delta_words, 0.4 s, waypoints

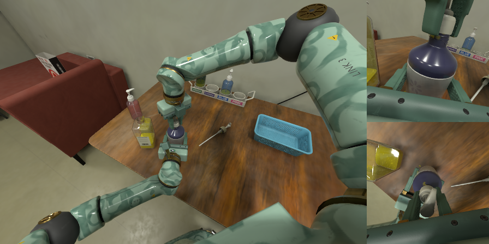R -30 397 349, 0 100 0, 82 0 58, 29. L -31 484 359, 9 13 99, 100 2 -9, 72. Base. Head -20 48. Camera 556, 0 74 67, 100 0 0

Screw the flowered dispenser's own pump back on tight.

R down 2 tipaway 0 close 6 L right 0 tipaway 0 close 6 B500500500 E501500
